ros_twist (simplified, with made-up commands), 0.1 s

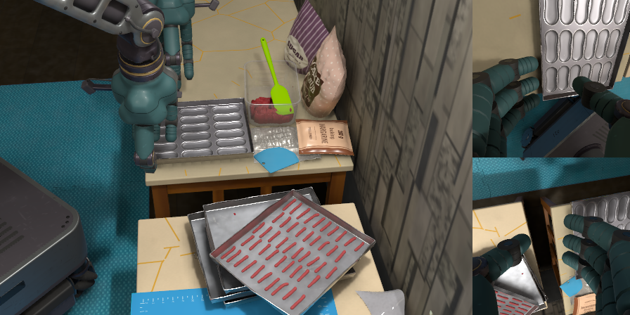R 430 393 137, -15 14 -98, -59 78 20, 55, tips 0 -51 232, 37 33 235, 0 33 235, -37 33 235. L 250 652 108, 19 -19 -96, 68 -68 26, 57, tips 0 52 232, 37 -34 235, 0 -34 235, -37 -34 235. Camera 1232 -290 1007, -48 58 -66, 77 63 -1

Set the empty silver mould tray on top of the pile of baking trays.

right_twist: {linear: {x: -0.091, y: 0.149, z: -0.063}, angular: {x: 0.06, y: -0.02, z: 0.27}}
right_gripper: {position: 0.043}
right_thumb: {thumb_x: 0.000, thumb_y: 0.034, thumb_z: 0.000}
right_index: {index_x: 0.000, index_y: 0.000, index_z: 0.000}
right_middle: {middle_x: 0.000, middle_y: 0.000, middle_z: 0.000}
right_ring: {ring_x: 0.000, ring_y: 0.000, ring_z: 0.000}
left_twist: {linear: {x: 0.000, y: 0.000, z: 0.000}, angular: {x: 0.00, y: 0.00, z: 0.00}}
left_gripper: {position: 0.044}
left_thumb: {thumb_x: 0.000, thumb_y: -0.035, thumb_z: 0.000}
left_index: {index_x: 0.000, index_y: 0.000, index_z: 0.000}
left_middle: {middle_x: 0.000, middle_y: 0.000, middle_z: 0.000}
left_ring: {ring_x: 0.000, ring_y: 0.000, ring_z: 0.000}
